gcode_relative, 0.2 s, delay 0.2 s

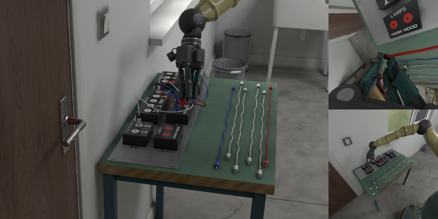R 848 60 192, 1 51 -86, -74 -58 -35, 12. Camera 845 1581 802, 5 -91 -40, -100 -6 2

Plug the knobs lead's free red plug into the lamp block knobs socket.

G91 G1 X11.9 Y-0.9 Z0.6 A-8.1 B-4.5 C7.3 S0.0
